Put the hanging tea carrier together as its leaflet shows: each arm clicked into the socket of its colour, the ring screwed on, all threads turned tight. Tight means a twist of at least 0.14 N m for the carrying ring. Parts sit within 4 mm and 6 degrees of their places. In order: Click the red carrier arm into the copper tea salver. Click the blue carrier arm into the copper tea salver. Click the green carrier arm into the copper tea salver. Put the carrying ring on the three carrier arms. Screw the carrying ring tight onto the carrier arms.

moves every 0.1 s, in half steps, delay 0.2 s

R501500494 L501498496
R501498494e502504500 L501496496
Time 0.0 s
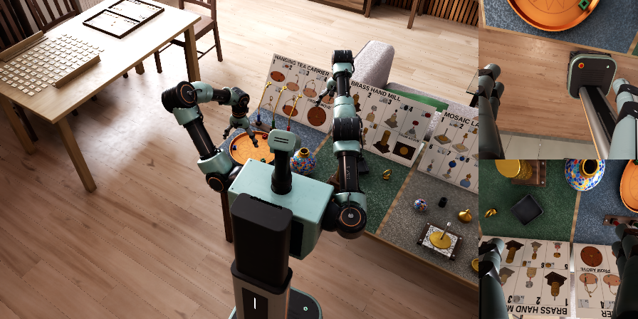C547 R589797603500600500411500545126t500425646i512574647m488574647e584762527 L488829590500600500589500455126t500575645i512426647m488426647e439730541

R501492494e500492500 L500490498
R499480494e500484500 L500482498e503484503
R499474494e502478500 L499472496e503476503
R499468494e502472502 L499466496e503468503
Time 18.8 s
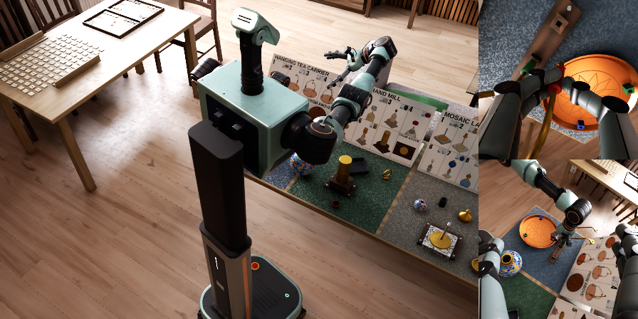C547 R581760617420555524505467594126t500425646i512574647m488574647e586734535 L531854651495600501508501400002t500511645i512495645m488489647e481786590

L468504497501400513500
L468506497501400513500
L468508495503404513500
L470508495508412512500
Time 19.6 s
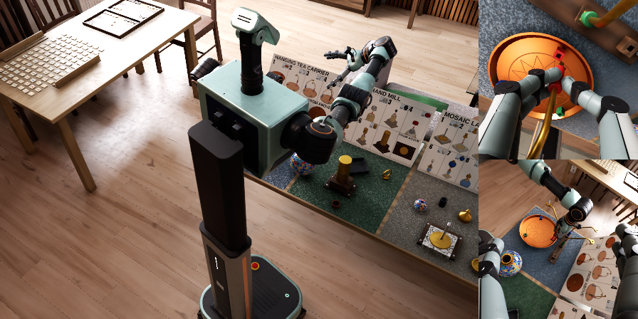C547 R581760617420555524505467594126t500425646i512574647m488574647e586734535 L518859650487599489599512489002t500511645i512495645m488489647e478785594

hold
hold
L500496498
hold
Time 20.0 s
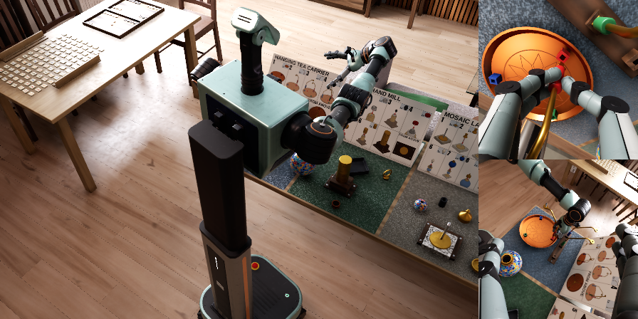C547 R581760617420555524505467594126t500425646i512574647m488574647e586734535 L517861650486598489599514500002t500511645i512495645m488489647e478785594

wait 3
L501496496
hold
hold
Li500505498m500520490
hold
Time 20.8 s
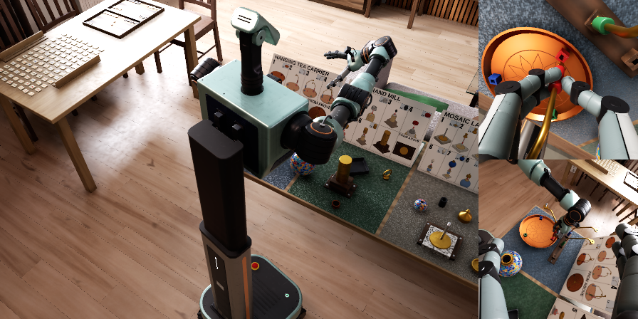C547 R581760617420555524505467594126t500425646i512574647m488574647e586734535 L517861650486598489599514500002t500511645i512495645m488489647e478785594

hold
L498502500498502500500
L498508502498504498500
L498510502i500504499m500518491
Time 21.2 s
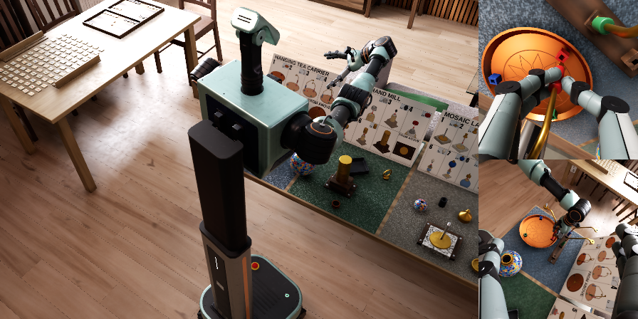C547 R581760617420555524505467594126t500425646i512574647m488574647e586734535 L517861650487598489599514500002t500511645i512495645m488489647e478785594

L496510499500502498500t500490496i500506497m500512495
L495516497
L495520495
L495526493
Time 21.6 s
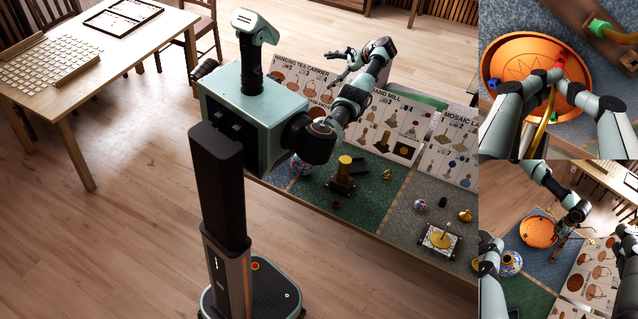C547 R581760616420555524505466594126t500425646i512574647m488574647e586734535 L517862651488599489599512498000t500505642i512498644m488491646e478784595

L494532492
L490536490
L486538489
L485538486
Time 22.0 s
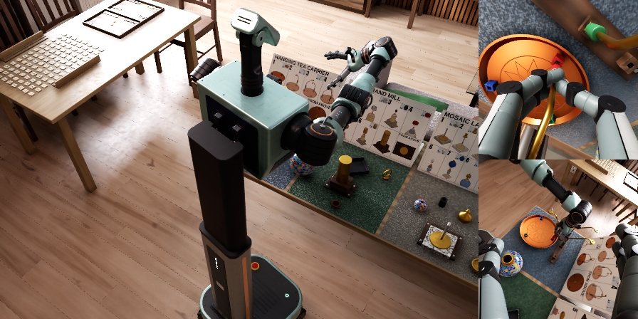C547 R581760616420555524505466594126t500425646i512574647m488574647e586734535 L519862652489599490599511498000t500503641i512499644m488489647e480783596

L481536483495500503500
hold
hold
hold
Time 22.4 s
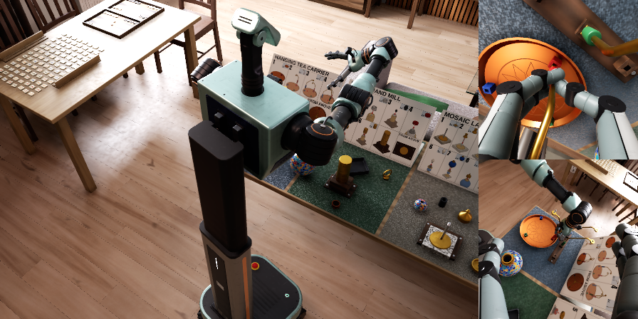C547 R582760616420555524505466594126t500425646i512574647m488574647e586734535 L520863653489599491599511497000t500502639i512499643m488487648e481783597

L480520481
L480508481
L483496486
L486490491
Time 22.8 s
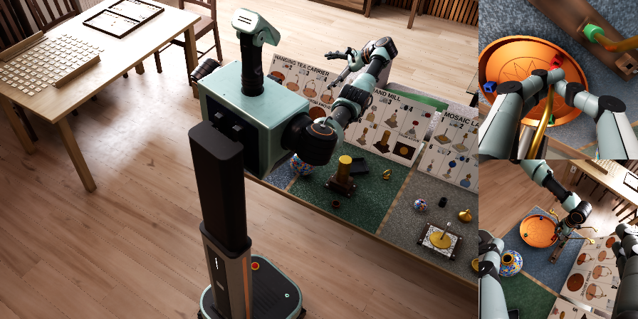C547 R581760616420555524505466594126t500425646i512574647m488574647e586734535 L519863652489599490599511497000t500502640i512499643m488486648e480783596

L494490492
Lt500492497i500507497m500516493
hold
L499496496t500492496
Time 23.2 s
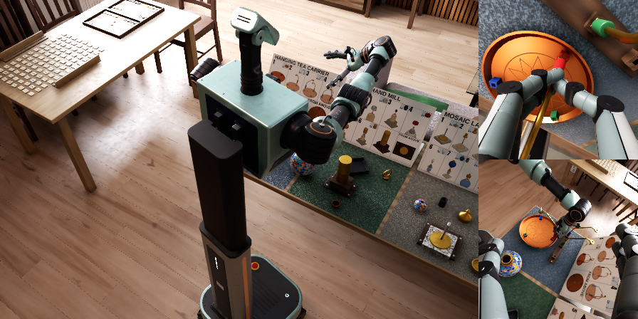C547 R581760617420555524505467594126t500425646i512574647m488574647e586734535 L517861651488599489599512497000t500503641i512499644m488491647e477785595

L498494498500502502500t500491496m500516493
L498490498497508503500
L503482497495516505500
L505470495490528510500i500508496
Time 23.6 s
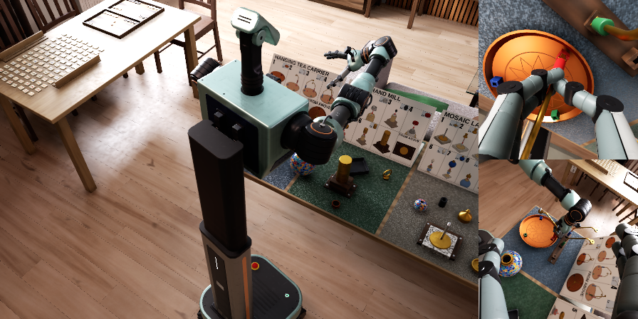C547 R581760617420555524505467594126t500425646i512574647m488574647e586734535 L517861651487598488599513496000t500503642i512499644m488491648e478785595

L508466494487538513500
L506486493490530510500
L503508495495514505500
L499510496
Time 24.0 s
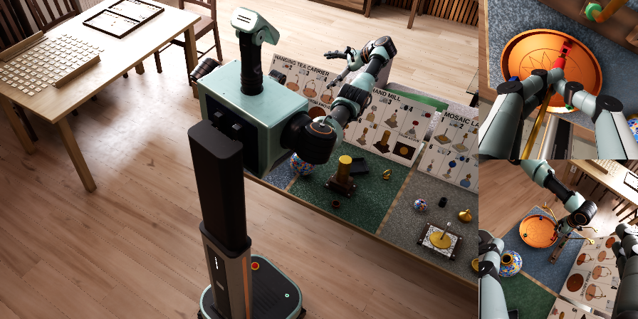C547 R581760617420555524505467594126t500425646i512574647m488574647e586734535 L518856650477596485595519473000t500503642i512498644m488491648e483782597

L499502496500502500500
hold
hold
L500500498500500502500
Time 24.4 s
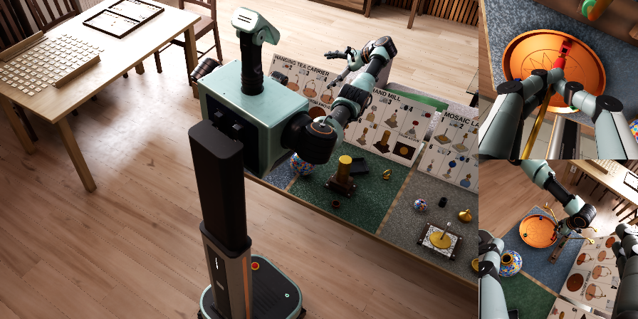C547 R581760617420555524505467594126t500425646i512574647m488574647e586734535 L518858650475595484593519469000t500503642i512498644m488491648e486781597

L502504500
L502504500498500502500
L500502500
hold
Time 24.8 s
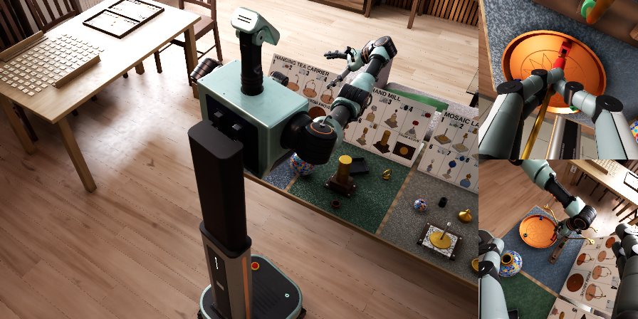C547 R581760617420555524505467594126t500425646i512574647m488574647e586734535 L518859650474595483593520469000t500503642i512498644m488491648e487780598

L497498495
hold
hold
L500498498502502500500
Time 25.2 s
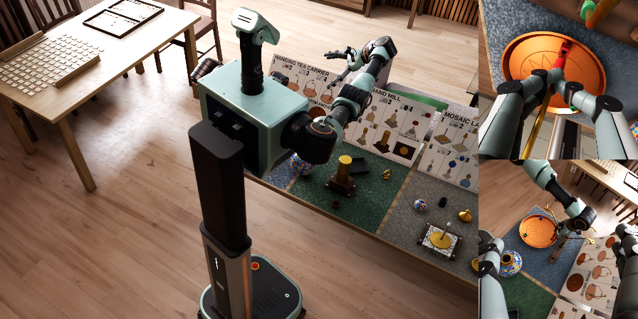C547 R581760617420555524505467594126t500425646i512574647m488574647e586734535 L518859651474595483593520469000t500503642i512498644m488491648e488779599

L500500498
L501504496
L499506496
L499508496
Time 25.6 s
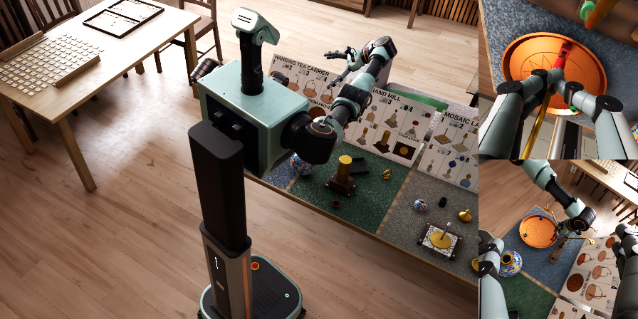C547 R581760617420555524505467594126t500425646i512574647m488574647e586734535 L518860651473595484593520468000t500503642i512498644m488491648e488779599

L498510498
L498510498
L499508496
L499504496500500498500
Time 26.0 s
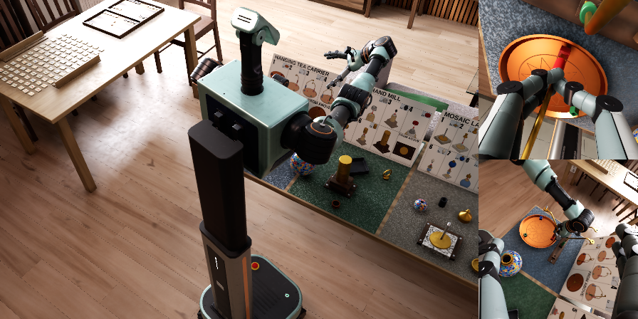C547 R581760617420555524505467594126t500425646i512574647m488574647e586734535 L518863651473595484593520468000t500503642i512498644m488491648e490778600

hold
Lm500517492
hold
hold
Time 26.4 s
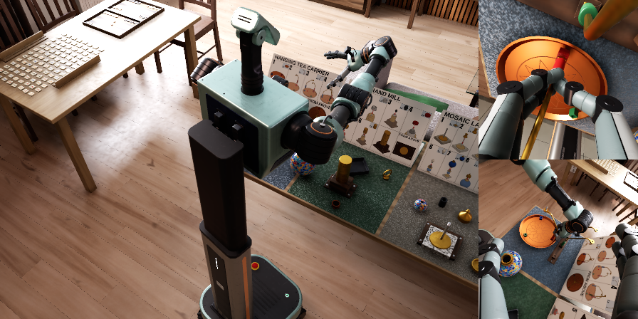C547 R581760617420555524505467594126t500425646i512574647m488574647e586734535 L518864651474595484593520468000t500503642i512498644m488491648e490777600

hold
L499504496t500488494i500511495m500519491
L499514496t500487493
L500516498i500511494m500520490
L501516496
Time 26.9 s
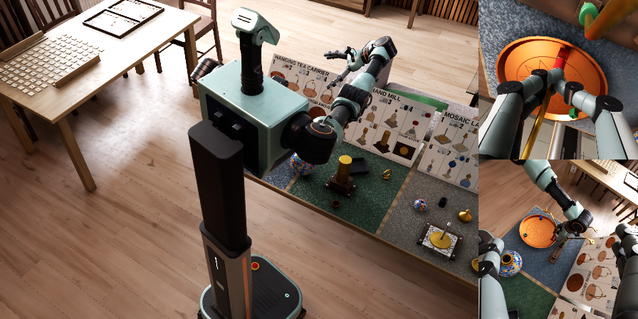C547 R581760617420555524505467594126t500425646i512574647m488574647e586734535 L518865651474595484593520468000t500503642i512499644m488491648e491777600

L499522496
L497526495
L497526495
L497524495
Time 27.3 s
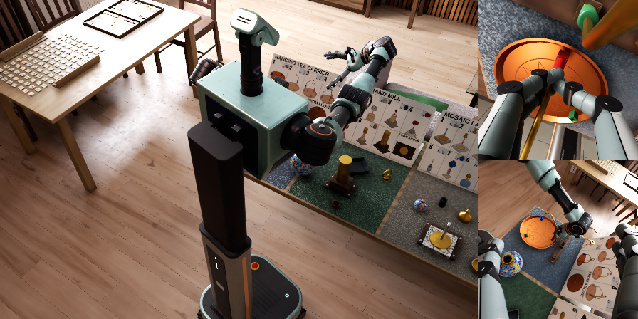C547 R581760616420555524505466594126t500425646i512574647m488574647e586734535 L518866651474595484593520468000t500502642i512499644m488490648e495771604

L497514497
L495502497
L495492497
L497486497
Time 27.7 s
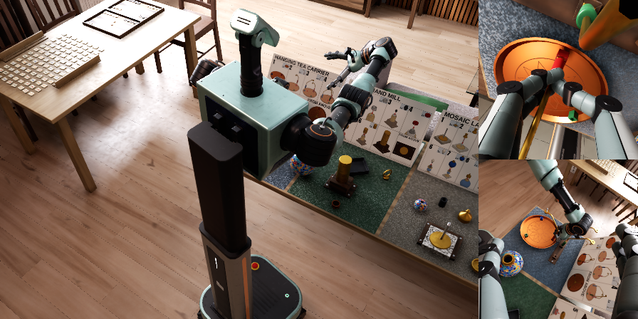C547 R581760616420555524505466594126t500425646i512574647m488574647e586733535 L519866651473595483593521468000t500501641i512498644m488490648e496770605

L497486495
hold
hold
hold
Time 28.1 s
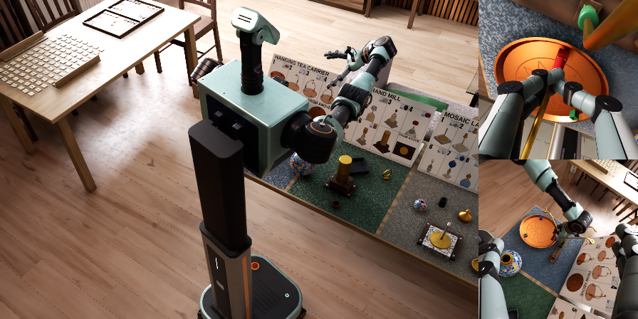C547 R581761618420555524505467594126t500425646i512574647m488574647e586734535 L518866651474595483593520468000t500502642i512499644m488491648e491777601

hold
hold
L499498496t500489494i500509496m500519491
L499500496t500500499i500499499m500508495
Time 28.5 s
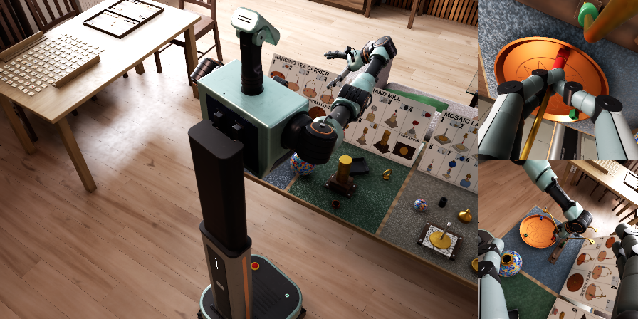C547 R581760617420555524505467594126t500425646i512574647m488574647e586734535 L518865651474595484593520468000t500502642i512499644m488491648e491777600

Lt500516503i500484502m500492498
L499492496t500525504i500477503m500484499
L497478495i500473503m500483499
L495464497500504498500i500475502m500486498
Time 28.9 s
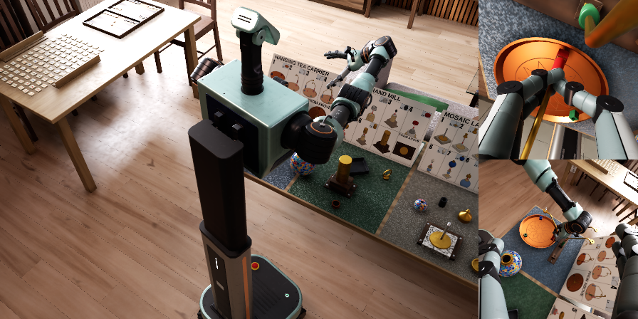C547 R581760617420555524505467594126t500425646i512574647m488574647e586734535 L518866651474595483593520468000t500504642i512498644m488489647e491776601

L494452509502520490500i500479501m500493497
L495444523502540480500i500483501
L499456533504564474500m500504498
L501472539504584472500i500489502m500508498
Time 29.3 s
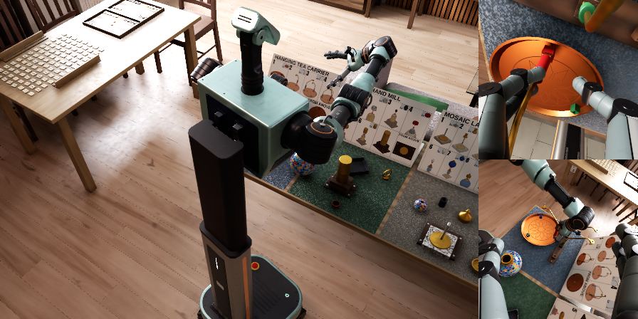C547 R581760617420555524505467594126t500425646i512574647m488574647e586734535 L518860652477596486591517462038t500526646i512476645m488466647e485780598

L502482535503596478500m500510498
L502486527504598484500i500493502m500512498
L499490520504602491500i500505500m500508499
L493496515506600493500i500510500m500504501
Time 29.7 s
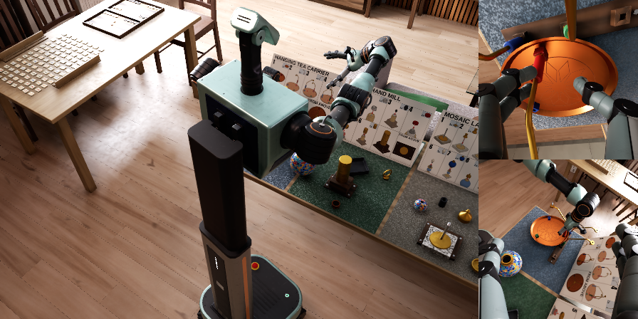C547 R581760617420555524505467594126t500425646i512574647m488574647e586734535 L518854660492600498557503418043t500527646i512465647m488468646e476783598

L489498512507602495500m500500502
L487500511509602498500i500506500
L487504513508604500500
L488508518508602502500
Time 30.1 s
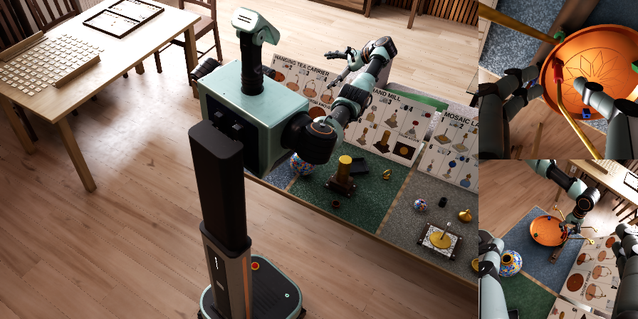C547 R581760617420555524505467594126t500425646i512574647m488574647e586734535 L517853665499600505485505401037t500527646i512471647m488475646e471784598

L487510520507600504500
L482510525509602504500
L474510525508592502500
L466510523507580504500
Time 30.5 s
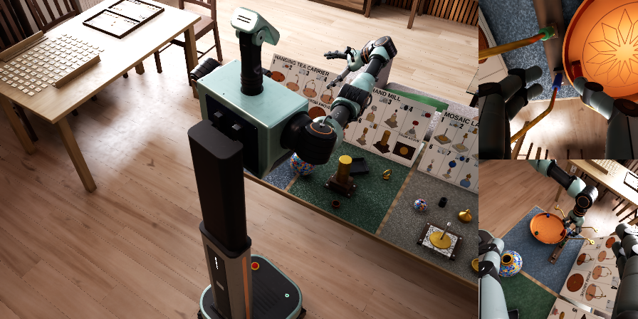C547 R581760617420555524505467594126t500425646i512574647m488574647e586734535 L515855669504599510420509440036t500527646i512473647m488474647e468783598

L471516518505554503500
L486520509504530501500
L498510502502512500500
L500502498
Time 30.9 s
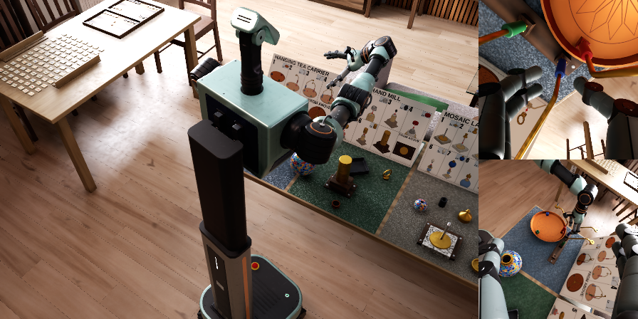C547 R581760617420555524505467594126t500425646i512574647m488574647e586734535 L509859675508599511401509495036t500527646i512473647m488474647e465781601

hold
hold
L498512500500502500500t500495500i500505500m500505500
L500526502498502500500t500494500i500506500
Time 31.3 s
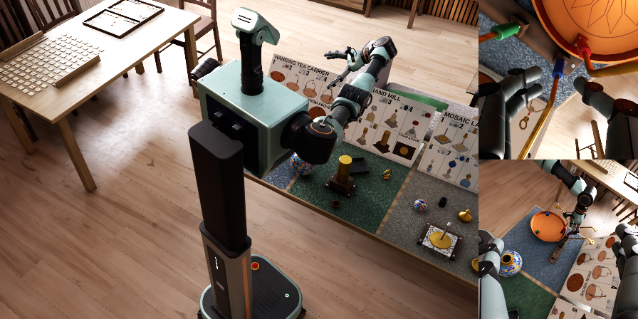C547 R581760617420555524505467594126t500425646i512574647m488574647e586734535 L508861676509599511400509500036t500527646i512473647m488474647e465781602

L503532503496502499500i500506500m500505500
L503530503t500494500i500506500m500506500
L502522502498502500500t500494500i500506500m500505500
L500512500t500494500i500506500m500506500
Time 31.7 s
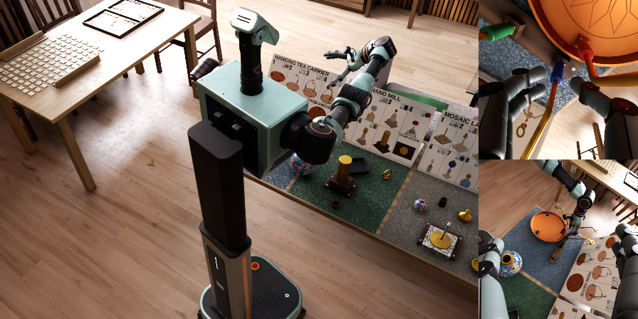C547 R581760617420555524505467594126t500425646i512574647m488574647e586734535 L508866677509599509400509501027t500522646i512478647m488478647e470779604

L498504498t500494500i500506500m500506500
Lt500494500i500506500m500506500
Lt500494500i500507500m500506500
Lt500500499i500507500m500506500
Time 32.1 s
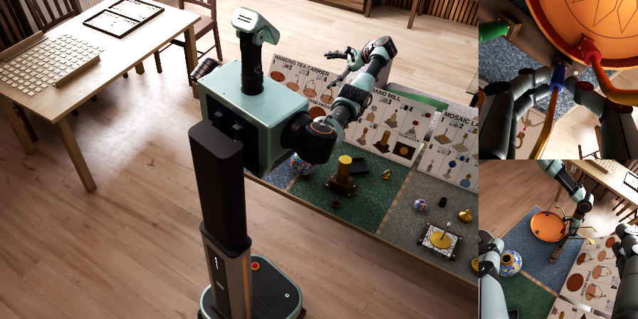C547 R581760617420555524505467594126t500425646i512574647m488574647e586734535 L509870678509599508400509502014t500515646i512485647m488484647e475776607

Lt500501499i500502499m500506500
Lt500496498i500504498m500501499
L499494496t500488496i500507497m500504498
L499482496t500482493i500511495m500507496
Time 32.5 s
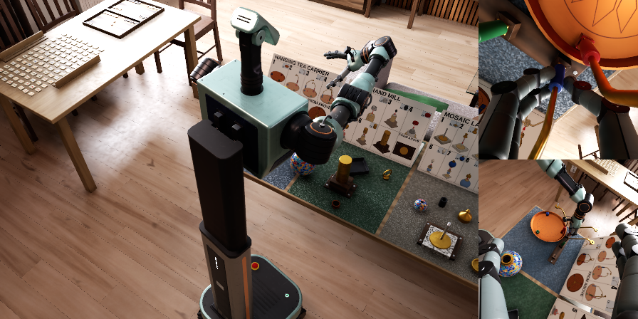C547 R581760617420555524505467594126t500425646i512574647m488574647e586734535 L509870678509599508400509502008t500515646i512489648m488490647e475776607

L498468498t500482492i500513494m500510495
L492452500500502500500t500485493i500515494m500510495
L481440504498508500500
L453432508494520499500t500487495i500514495m500508497
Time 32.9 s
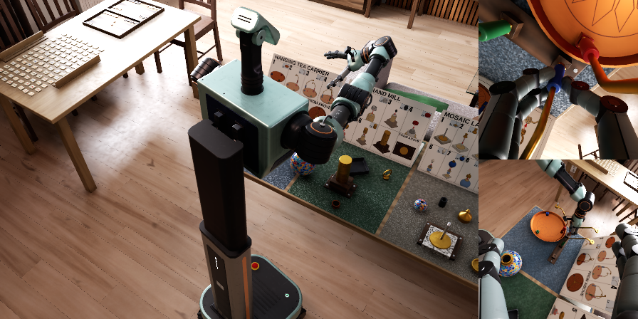C547 R581760617420555524505467594126t500425646i512574647m488574647e586734535 L509867678509599508400509502004t500511645i512488647m488491646e472777606

L425434503494530499500t500486493i500515493m500509496
L406452479497540497500t500484493i500516493m500510496
L408474446499546494500t500483492i500517493m500511495
L417490422501548494500
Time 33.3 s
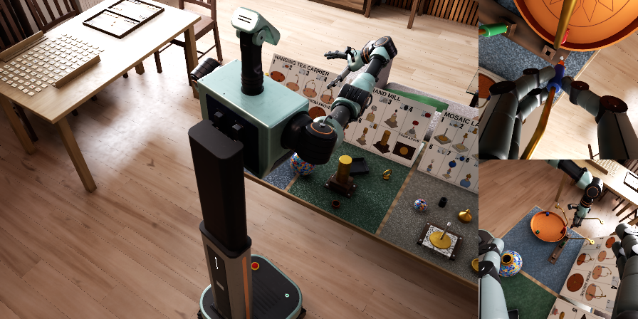C547 R581760617420555524505467594126t500425646i512574647m488574647e586734535 L499854679510599504402510515004t500511645i512488648m488491646e459777606

L427500405503548497500
L436512401503546497500
L438522404501546496500
L441530415501542496500
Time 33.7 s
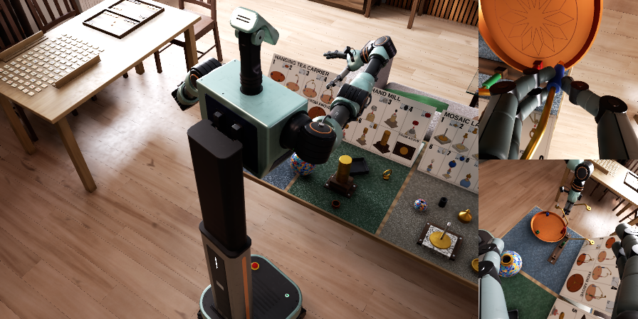C547 R581760617420555524505467594126t500425646i512574647m488574647e586734535 L481851664514599501413512548003t500510645i512488647m488491646e430774599

L452532434501534496500
L467530456501522496500t500486493i500515493m500509496
L483524478500512498500t500488495i500513494m500507497
L494512490
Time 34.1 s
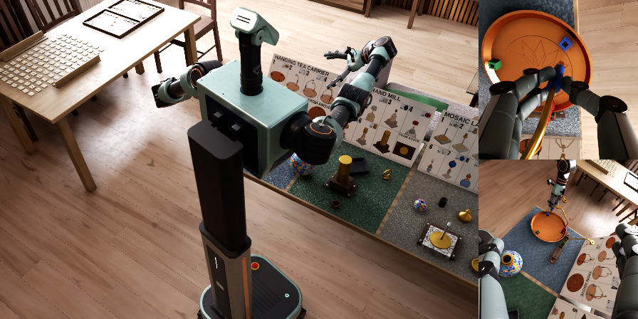C547 R581760617420555524505467594126t500425646i512574647m488574647e586734535 L469857646516599497432513573003t500510645i512488647m488491646e414766592

L499502496
hold
hold
L498502502500500502500
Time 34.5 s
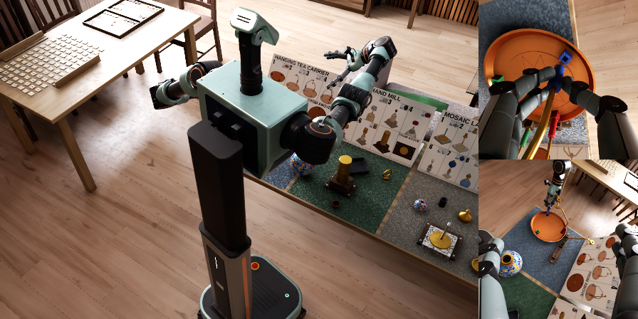C547 R581760617420555524505467594126t500425646i512574647m488574647e586734535 L467861644517599497437513576004t500511646i512488647m488491646e413766590

L497506503499502504500
L500506502
L500504502500502502500
L500502500
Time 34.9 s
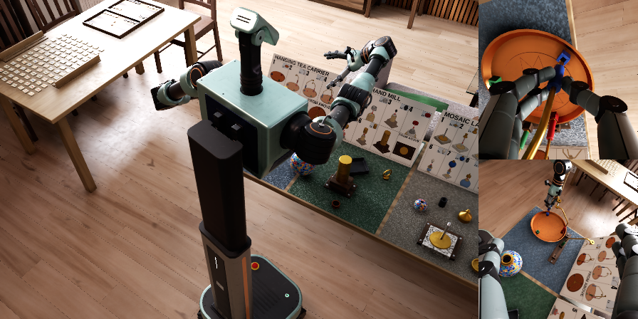C547 R581760617420555524505467594126t500425646i512574647m488574647e586734535 L466862644516599496437513576004t500511646i512488647m488491646e414768590

hold
hold
hold
hold
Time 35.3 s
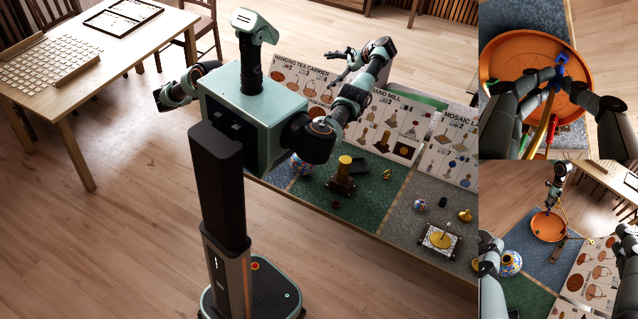C547 R581760617420555524505467594126t500425646i512574647m488574647e586734535 L466863645515599496437513577004t500511646i512488647m488491646e416769590

L498498498
L498502498500500502500
L500506498
L500510498
L498512498
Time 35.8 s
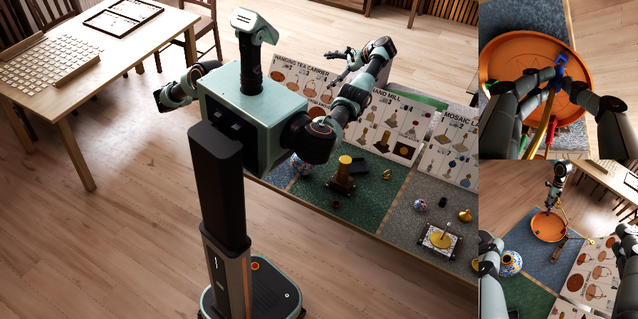C547 R581760617420555524505467594126t500425646i512574647m488574647e586734535 L466864645514599495437513577004t500511646i512488647m488491646e416770590

L501510496
L501510496
hold
hold
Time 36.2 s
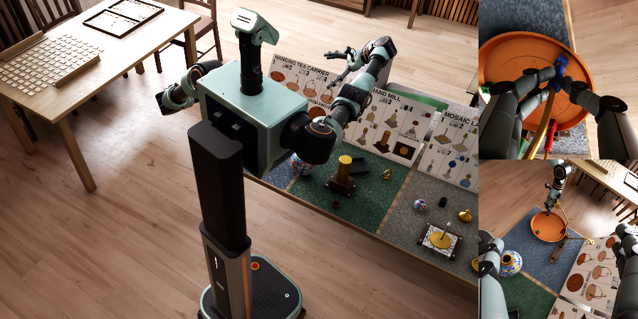C547 R581760617420555524505467594126t500425646i512574647m488574647e586734535 L466867645514599495437512577004t500511646i512488647m488491646e418772589

hold
L498508498t500486494i500515494m500508497
L498518498t500485493m500509496
L500520498i500516493
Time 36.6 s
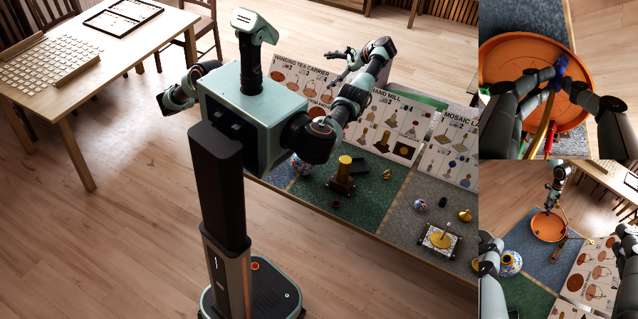C547 R581760617420555524505467594126t500425646i512574647m488574647e586734535 L466868645514599495437512577004t500511646i512488647m488491646e419773588

L500516498
L501522496t500484492i500518492m500510496
L501526496500500500500t500482491m500512495
L501526496t500480490i500519492m500514494
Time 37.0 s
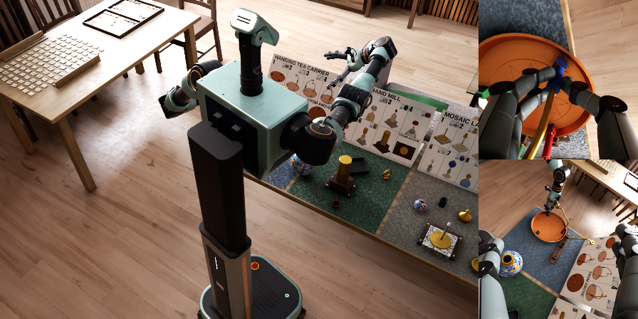C547 R581760616420555524505466594126t500425646i512574647m488574647e586734535 L466871645514599496438512577002t500510645i512488647m488492646e421775588

L501518496
L501508496
L501496496
L501488496
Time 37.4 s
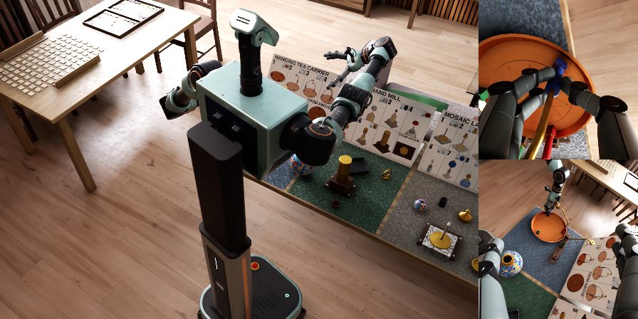C547 R581760616420555524505466594126t500425646i512574647m488574647e586733535 L466871645514599496438512578001t500509644i512488647m488494645e422776588

L501484496
L501484496
hold
hold
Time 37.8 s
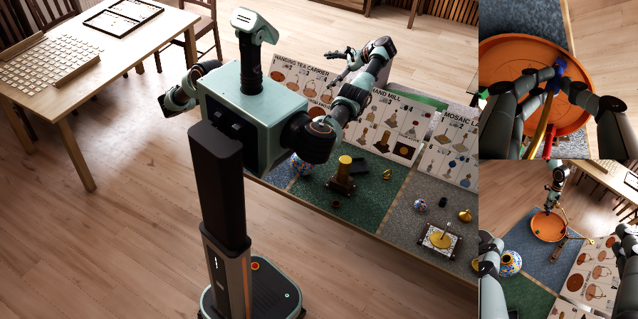C547 R581761617420555524505467594126t500425646i512574647m488574647e586734535 L466870645513599496438512577001t500509645i512488647m488494646e420775588

hold
hold
L498500498t500487494i500514495m500509496
L500504498t500497499i500503499m500502499
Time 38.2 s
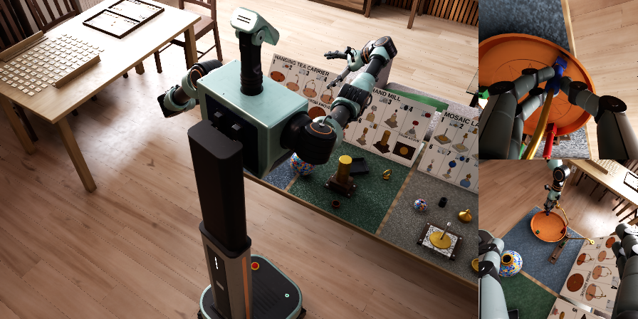C547 R581760617420555524505467594126t500425646i512574647m488574647e586734535 L466870645513599496438512577001t500509645i512487647m488494646e420774588

Lt500501500i500499500m500499500
L501494496t500502500i500498500m500497500
L499482494t500503500i500497500m500496500
L498466489t500505499i500496499m500492499
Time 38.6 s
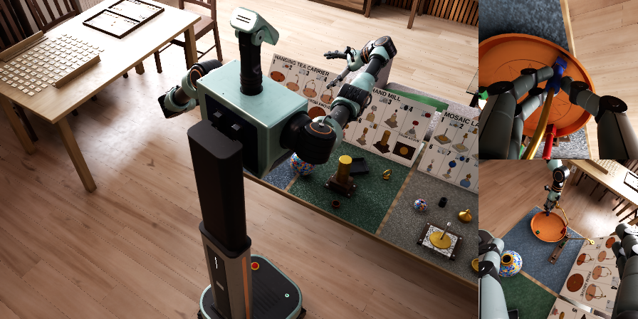C547 R581760617420555524505467594126t500425646i512574647m488574647e586734535 L466871645514599496438512577004t500511645i512485648m488493646e421775588

L493448484t500515500i500488499m500483500
L488436479499496504500t500518499i500490499m500481499
L488422464499488512500t500512500m500488500
L493414449500480518500t500504500m500496500
